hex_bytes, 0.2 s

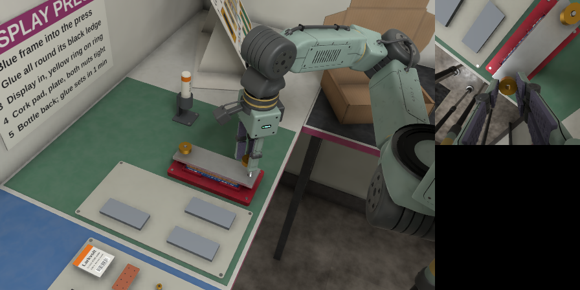R 103 568 562, 0 100 0, -30 -1 95, 28. Base. Camera 661, 4 69 72, 100 -6 0

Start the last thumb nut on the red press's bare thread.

7AD7E487B7FE8067F1D14800800800
